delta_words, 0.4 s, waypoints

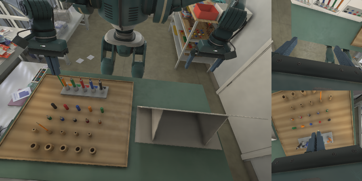R -280 381 353, -2 95 -30, -100 -1 5, 3. L 327 377 429, 0 100 0, -100 0 6, 110. Base. Camera 1420, 7 80 59, 100 -9 0

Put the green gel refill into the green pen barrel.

R left 2 down 7 away 74 tipaway 0 close 3 L right 0 tipaway 0 B500500500
